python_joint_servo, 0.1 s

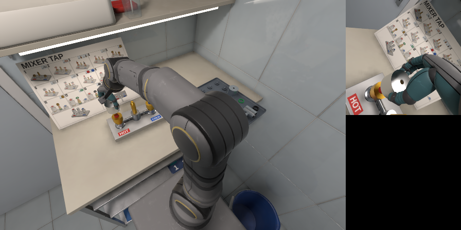R joints -19 -2 -14 109 13 38 -23, 484 74 160, 0 0 -100, 94 33 0, 44, tips 13 10 104, 21 67 105, 6 68 105. Torso joints 463. Base. Head -34 50. Camera 3 115 591, 53 -36 -76, -56 -83 0
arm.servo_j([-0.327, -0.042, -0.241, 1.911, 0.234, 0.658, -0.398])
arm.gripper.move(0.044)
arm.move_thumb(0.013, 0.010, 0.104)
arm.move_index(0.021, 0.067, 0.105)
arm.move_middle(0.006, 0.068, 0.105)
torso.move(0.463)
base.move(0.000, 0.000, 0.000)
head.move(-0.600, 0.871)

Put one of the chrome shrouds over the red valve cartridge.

arm.servo_j([-0.326, -0.023, -0.243, 1.958, 0.265, 0.596, -0.434])
arm.gripper.move(0.029)
arm.move_thumb(0.013, 0.024, 0.102)
arm.move_index(0.020, 0.059, 0.104)
arm.move_middle(0.005, 0.060, 0.103)
head.move(-0.602, 0.872)
